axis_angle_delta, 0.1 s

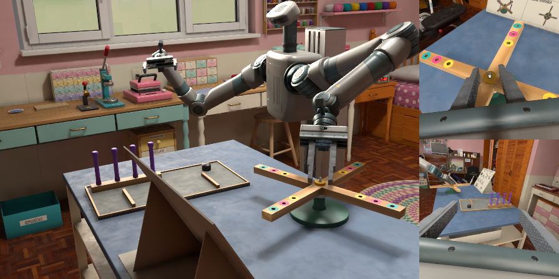R 617 -166 292, 13 99 -10, 99 -13 -5, 128. L 326 851 108, 41 71 -57, 87 -50 0, 40. Base. Camera 827 1809 548, -20 -93 -29, -97 22 -4

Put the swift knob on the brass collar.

right position: 0.0 0.0 0.0; rotation: 0.08 -1.00 0.04 0.1
left position: -0.4 -0.8 1.1; rotation: 0.85 -0.25 0.46 0.1
base: 0.0 0.0 0.0
